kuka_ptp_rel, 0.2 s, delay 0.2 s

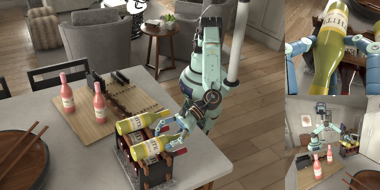R joints -56 46 78 -92 46 -135, 558 525 193, 90 9 -43, -4 -96 -28, 55, tips 0 -41 146, 31 14 146, -27 16 145. Torso joints 320. Base. Camera 928 1139 954, -34 -73 -60, -90 43 -2

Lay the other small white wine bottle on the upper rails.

PTP_REL {A1 0.01, A2 0.05, A3 -0.05, A4 0.00, A5 -0.01, A6 -0.01}
GRIP(68.0)
SET_thumb({thumb_x 0.0, thumb_y -5.0, thumb_z 0.0})
SET_index({index_x 5.6, index_y 4.3, index_z 0.1})
SET_middle({middle_x -7.1, middle_y 4.2, middle_z 0.3})
